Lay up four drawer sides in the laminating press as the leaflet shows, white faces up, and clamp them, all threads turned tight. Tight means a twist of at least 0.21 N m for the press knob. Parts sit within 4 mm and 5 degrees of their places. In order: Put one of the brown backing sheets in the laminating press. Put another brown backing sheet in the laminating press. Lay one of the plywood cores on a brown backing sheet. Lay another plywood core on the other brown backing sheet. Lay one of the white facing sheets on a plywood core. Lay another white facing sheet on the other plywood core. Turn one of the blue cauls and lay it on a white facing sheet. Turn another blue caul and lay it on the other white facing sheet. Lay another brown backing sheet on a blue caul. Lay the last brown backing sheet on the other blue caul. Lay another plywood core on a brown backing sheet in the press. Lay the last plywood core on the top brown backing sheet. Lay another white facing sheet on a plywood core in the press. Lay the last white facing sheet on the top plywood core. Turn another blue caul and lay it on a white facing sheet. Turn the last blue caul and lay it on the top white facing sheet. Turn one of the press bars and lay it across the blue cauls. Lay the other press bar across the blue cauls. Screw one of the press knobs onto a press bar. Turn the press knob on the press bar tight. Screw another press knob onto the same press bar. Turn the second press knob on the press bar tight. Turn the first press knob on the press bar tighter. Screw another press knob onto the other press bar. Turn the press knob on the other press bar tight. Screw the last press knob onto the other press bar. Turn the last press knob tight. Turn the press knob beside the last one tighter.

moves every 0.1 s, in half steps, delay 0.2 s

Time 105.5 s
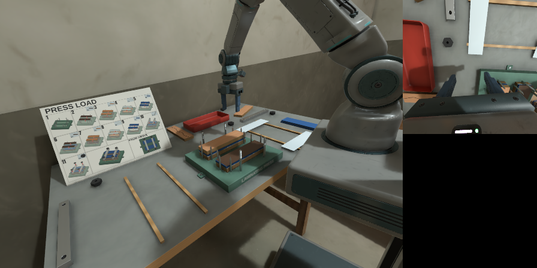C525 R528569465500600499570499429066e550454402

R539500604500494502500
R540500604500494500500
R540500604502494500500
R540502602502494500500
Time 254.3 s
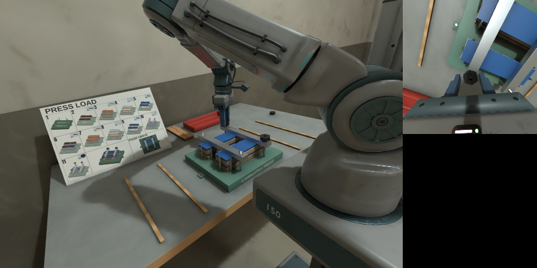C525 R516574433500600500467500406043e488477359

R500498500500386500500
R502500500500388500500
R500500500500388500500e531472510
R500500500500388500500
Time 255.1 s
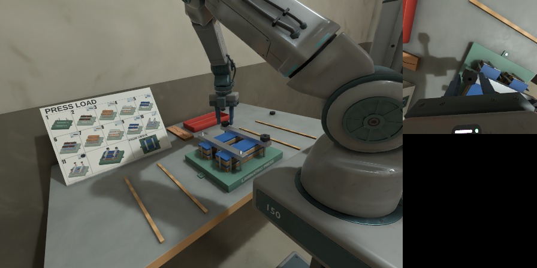C525 R516574433500600500596500471043e502464363

R500500498500388502500e537478511
R500500498500388502500
R500500500500388500500
R500500500500388500500
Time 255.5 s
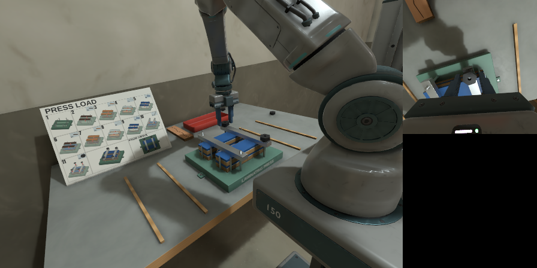C525 R516574433500600500587500549043e510459365

R500498500500388500500
R500500500500388500500
R500500500500388502500
R500500500500388502500
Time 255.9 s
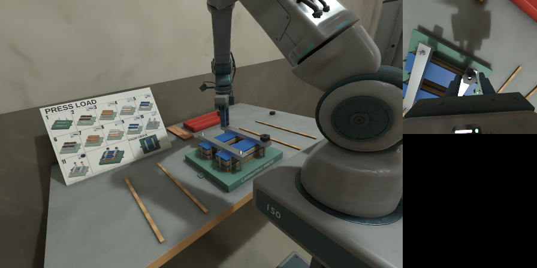C525 R516574433500600500525500597043e518456368

R500498500500388500500e531492512
R500500500500414500500
R500500498500458500500
hold
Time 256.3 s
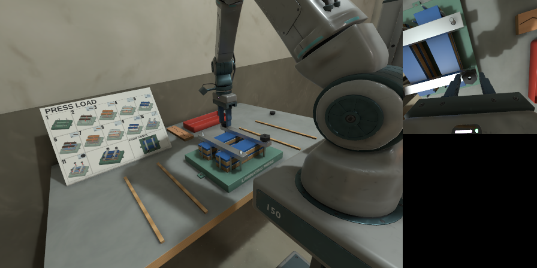C525 R516573433500600500448500585043e526454371

hold
R500500500500500500473
hold
hold
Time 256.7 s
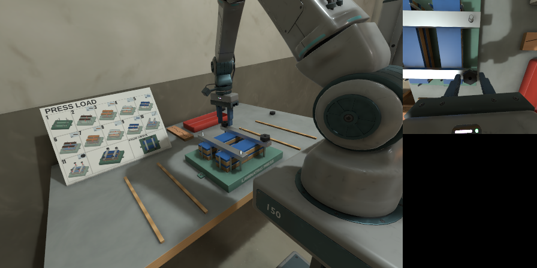C525 R516573433500600500433500574043e528453371

R500500500
R500500500500502500500
R500500500500528500500
R500500500500568500500
R500500500500598500500
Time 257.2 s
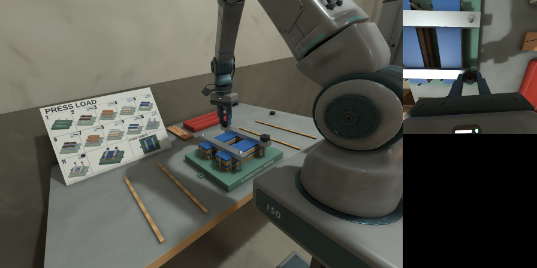C525 R516574433500600500433500574030e528453372

R500500500500608500500
R500500500500608500500
R500500500500608500500e458514486
R500500502500608498500
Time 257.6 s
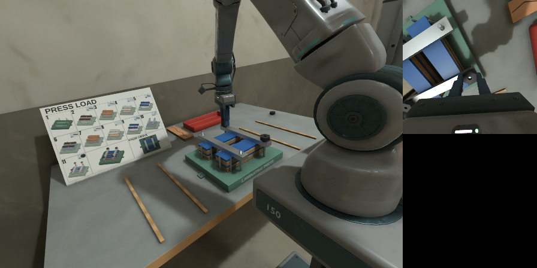C525 R516574433500600500486500599030e522454370

R500500502500608498500
R500500502500608498500
R500500502500608498500
R500500502500608498500
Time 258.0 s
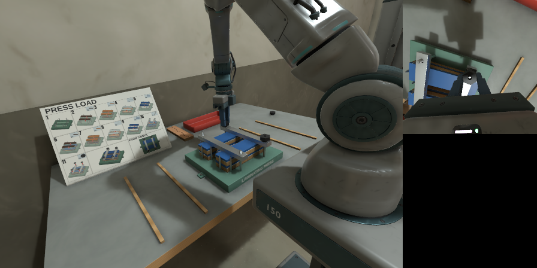C525 R516574433500600500559500581030e514457367

R500500502500608498500
R500500502500608498500e458528486
R500498502500608498500
R500498502500608498500
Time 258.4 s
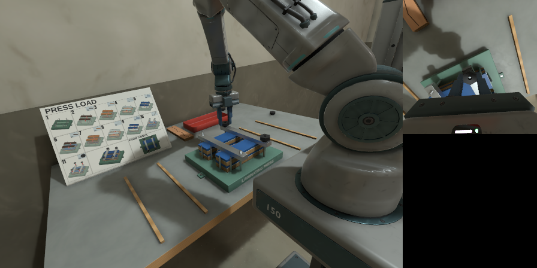C525 R516574433500600500599500517030e507461364

R503498503500608498500
R503498503500610498500e459534490
R503498503500610498500
R503498503500608498500
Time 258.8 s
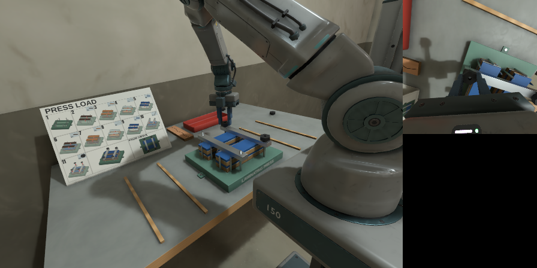C525 R516574433499600500583500444030e499467362

R503498503500608498500
R502498502500596498500
R502498502500576498500e474530493
R502498502500562498500
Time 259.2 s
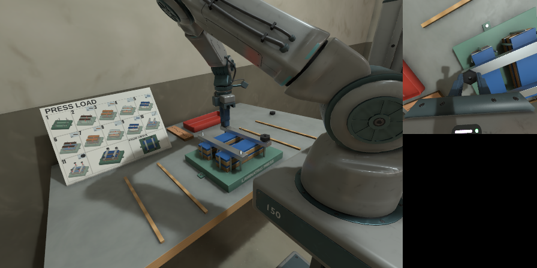C525 R516574433499600500520500402030e492473360

R502498502500556498500
R502498502500556498500
R502498502500556498500
R502498502500556498500
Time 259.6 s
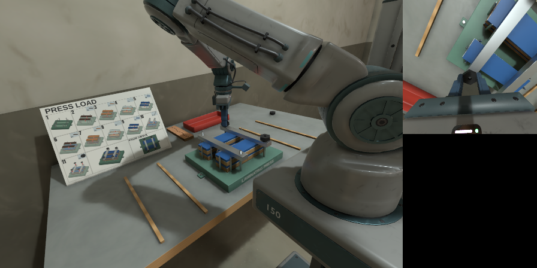C525 R516574433499600500471500404030e488478359

R502498502498556498500
R502498502498556498500e485524499
R502498502498556498500
R502498502498556498500
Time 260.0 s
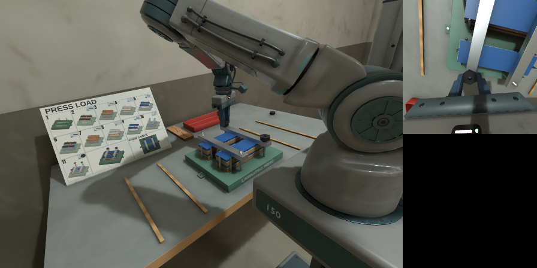C525 R516574433499600501437500423030e486481358

R502498502500556498500
R502498502500556498500
R502498502498558498500e490520500
R500500500500490500500
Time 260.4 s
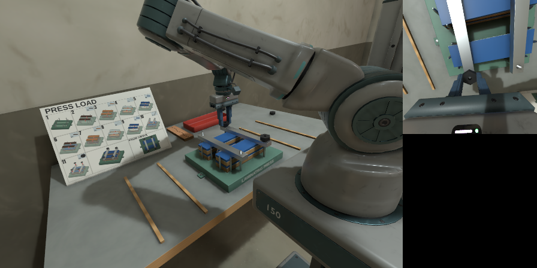C525 R516574433500600500412500453031e483485357

hold
hold
hold
hold
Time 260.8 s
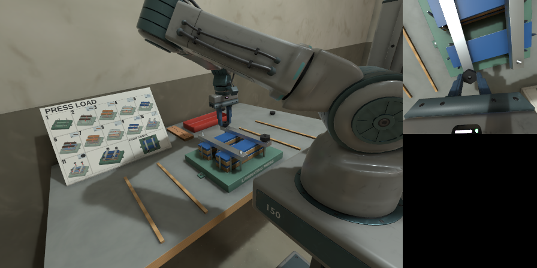C525 R516574433500600500411500455031e483485357

R502500498500512500500
R502500498500520500500
R502500498500520500500
hold
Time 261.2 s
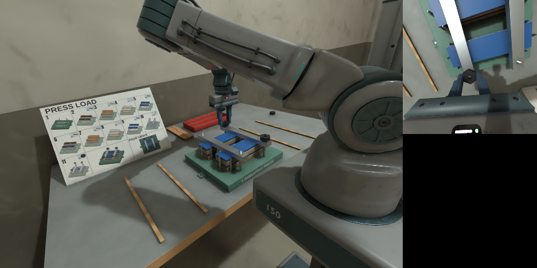C525 R516574433500600501409500457031e483485357

hold
R500500500500500500500
hold
hold
hold
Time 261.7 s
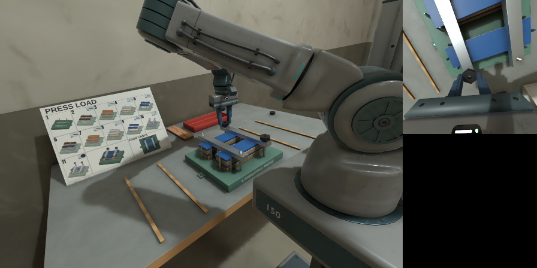C525 R516574433500600501408500461031e483485357

R500500498500502500512
hold
hold
hold
R500498500
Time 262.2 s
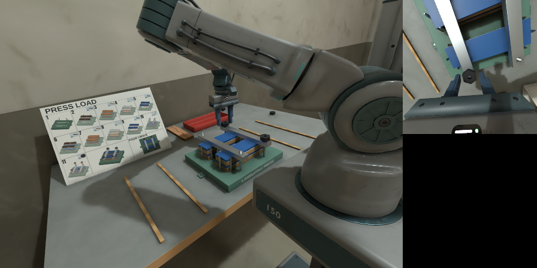C525 R516574433500600501408500461043e483485357

R502486500500504500500
R502472498498504500500
R505458493498486500500
R508450488498466500500
R511462483500448500500
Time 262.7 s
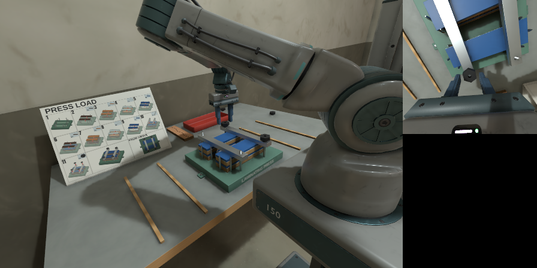C525 R516571433500600501407500463043e483484356

R514484481500438500500
R514498481500432498500e514472489
R516500480500432498500e514474491
R514500479500432500500e518468490
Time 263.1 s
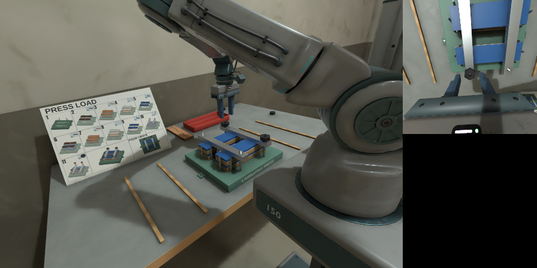C525 R518564430499600500424500435043e487476354

R515500476500432500500e525464491
R516498478500432500500e527464492
R514500479500432500500e527466492
R514500479500432500500
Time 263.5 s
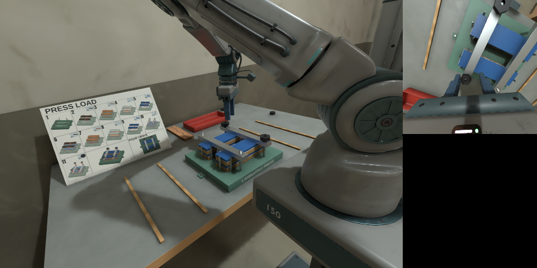C525 R521564426500600500464500407043e491469352

R514500479498432500500
R516498478498432500500
R516498478500432500500
R516500478500432500500
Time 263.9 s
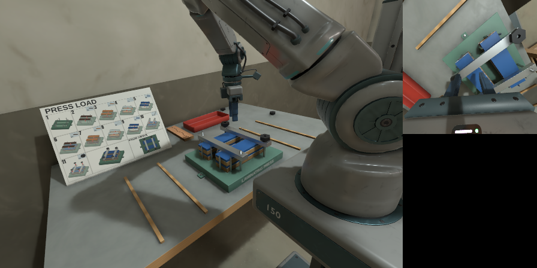C525 R524564421500600500512500401043e497462350

R514500479500432500500
R516500478500432500500
R516498478500432500500
R516500478500434500500
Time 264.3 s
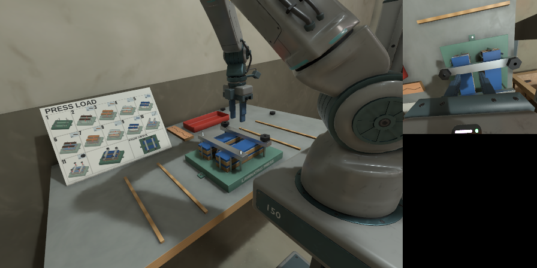C525 R527564417500600500557500418043e505454349

R514500479500434500500e534478495
R514500479500432500500
R514500479500432500500
R516498480500432500500
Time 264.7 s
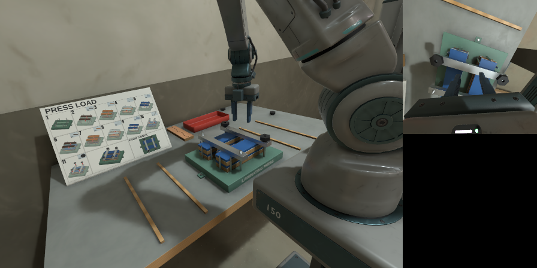C525 R530564413500600500589500454043e513448348

R516500478500432498500
R516500478500432498500
R514500479500432500500
R514498479498432500500
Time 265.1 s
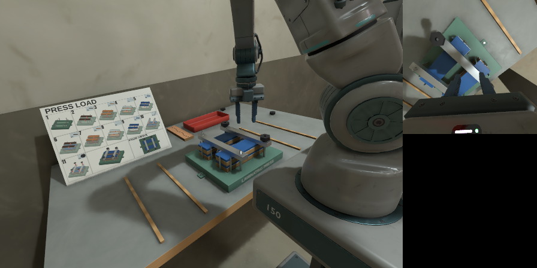C525 R534564408500600500600500501043e522443347

R516500478498432500500
R514500479500434500500
R516500478500434500500
R516500478500432500500
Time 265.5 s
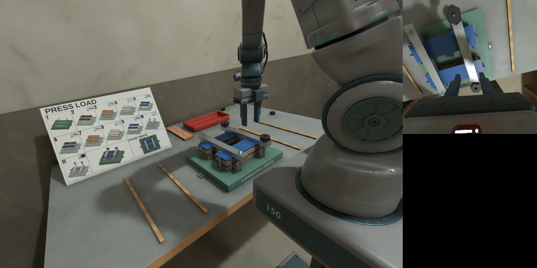C525 R537564404500600500588500548043e530440346

R516500478500432500500
R514500479500432500500
R514498479500432500500
R514500479500432500500
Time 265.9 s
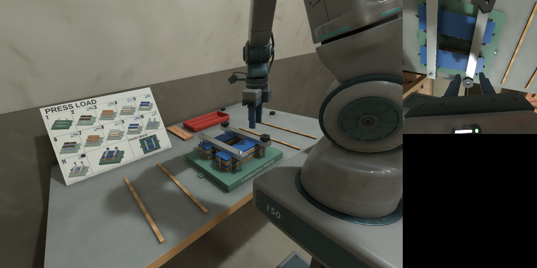C525 R540564400500600500555500583043e537437344

R514500479498434500500
R514500481498436500500
R515498483500440500500
R511500485500452500500
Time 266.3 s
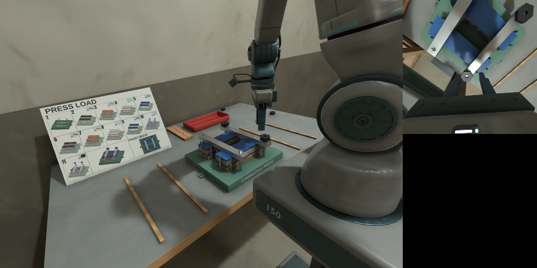C525 R543564395500600500510500600043e543435342

R506500489500466500500
R503500495500482500500
R502500498
hold
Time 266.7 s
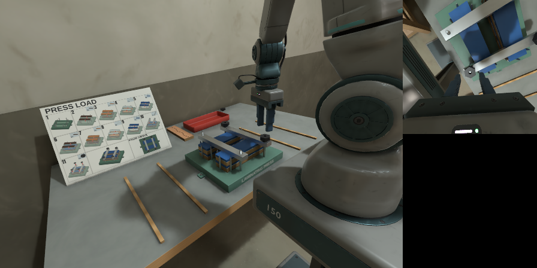C525 R545564392500600500475500597043e547434341

hold
R500512500500502500500
R502524502
R503536503500502500500
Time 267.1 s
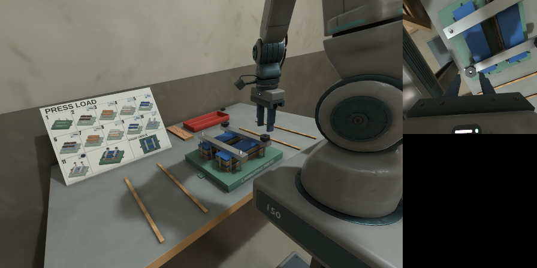C525 R545564392500600500472500596043e547434340

R503538503500502500500
R502534500
R502526500
R500514500
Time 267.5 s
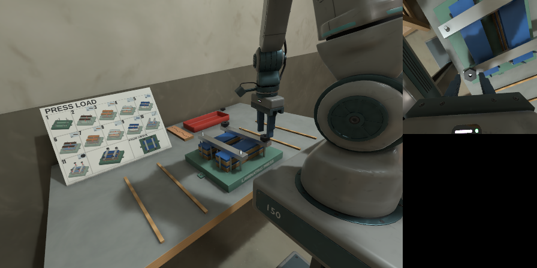C525 R546570392500600500473500596043e543437347

R500504500
hold
hold
R500500500500500500473
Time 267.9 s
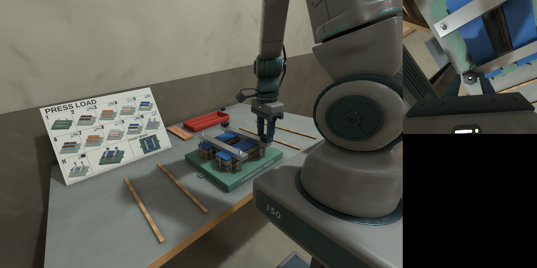C525 R546574392500600500473500596043e542438350

hold
hold
hold
R500500498500524500500
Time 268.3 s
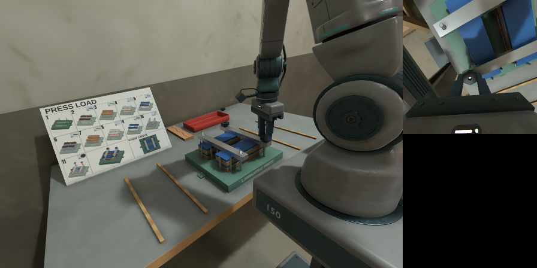C525 R546574393500600500473500596031e542438350

R500500498500564500500
R500500498500596500500
R500500498500608500500e464508495
R500500498500608500500
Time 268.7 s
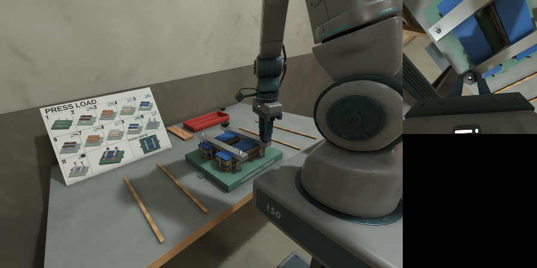C525 R546574393500600500493500600030e541438350

R500500498500608500500
R500500498500608500500
R500500498500608500500
R500500498500608498500
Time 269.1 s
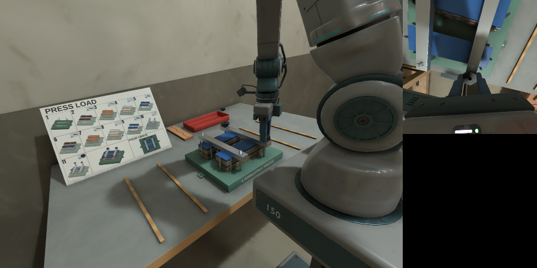C525 R546574393500600500563500577030e534440349

R500500498500610498500
R500500498500610500500
R500500498500608500500e443522494
R500500498500608500500
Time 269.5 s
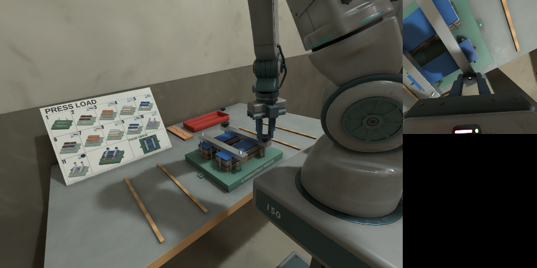C525 R546574393500600500599500511030e526442348

R500500498500608500500
R500500498500608500500
R500500498500608500500
R500500498500610500500
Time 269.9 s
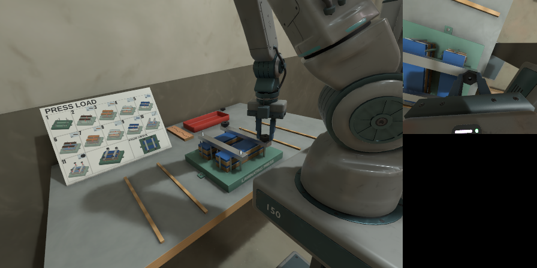C525 R546574393500600500579500439030e515447347

R500500498500610500500e439544493
R500498498500608500500
R500498498500608500500
R500498498500608500500
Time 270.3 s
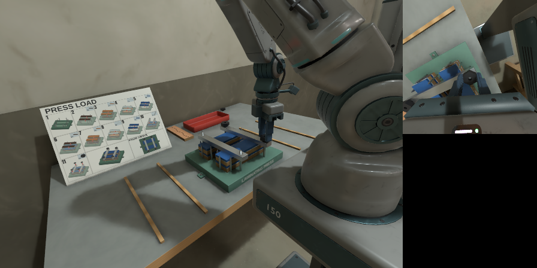C525 R546574392500600500514500401030e504454345

R500498500500608500500
R500498500500610500500e455546499
R500498500500610500500
R500498500500598500500
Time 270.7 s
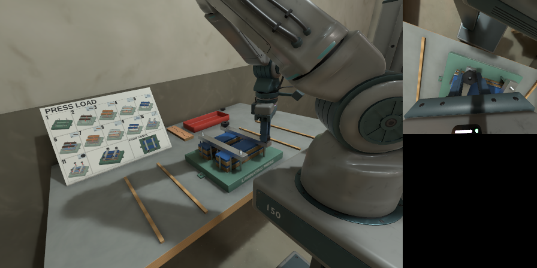C525 R546574392500600500442500418030e494462345

R500498500500580500500
R500498500500566500500e477528499
R500498500500560500500
R500498500500552500500
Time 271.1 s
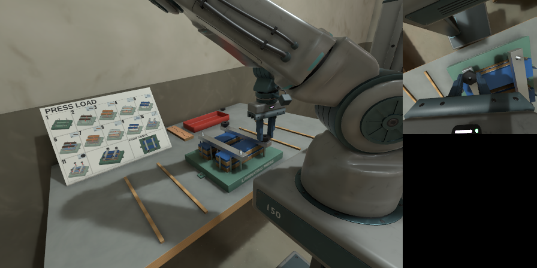C525 R546574392500600500404500473030e488470345

R500498500500540500500
R500500500500484500500
hold
hold
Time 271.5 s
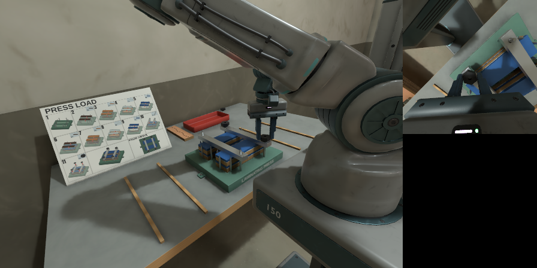C525 R546574392500600500400500506033e485474345

hold
hold
R500500500500512500500
R500500500500520500500
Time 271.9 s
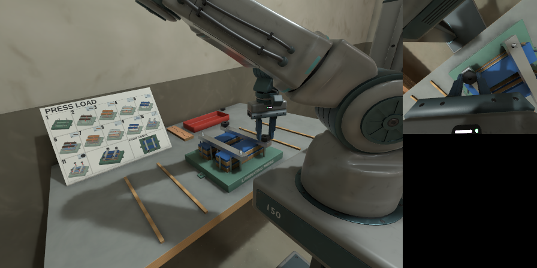C525 R546574392500600500400500492031e486472345

R500500500500520500500
hold
hold
R500500498500506500511
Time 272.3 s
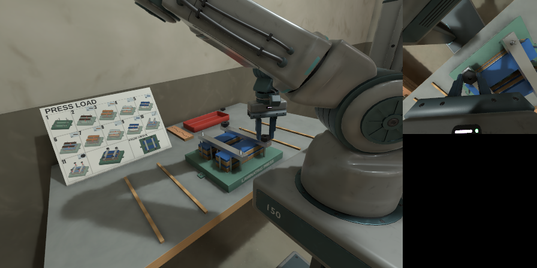C525 R546574393500600500400500499032e486473345

hold
hold
hold
R500498500
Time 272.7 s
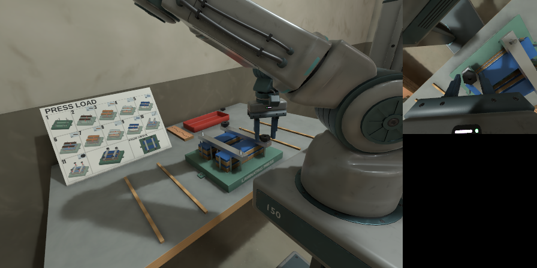C525 R546574392500600500400500501043e485473345

R500490500
R500480500
R500470500500498500500e500492482
R500464500
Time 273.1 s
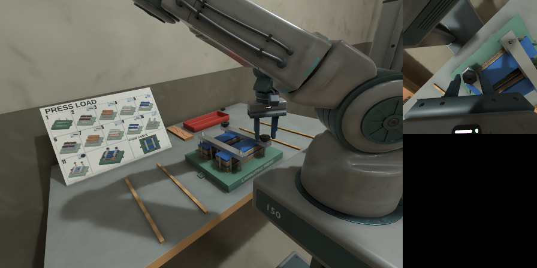C525 R546573392500600500400500502043e485473344

R500468502500498498500
R500476502
R500488500
hold
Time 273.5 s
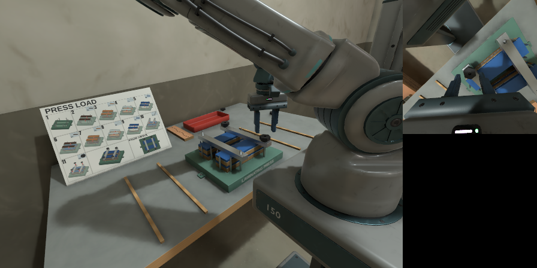C525 R546567392500600500400500501043e486471340

hold
R500500500
hold
B495500499
B487500497
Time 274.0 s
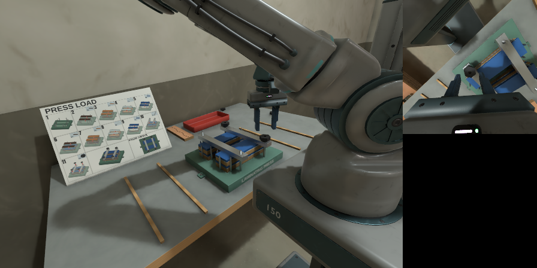C525 R546565392501600500400501501043e486470339

B477500495
B468500491
B459501488
B451501486
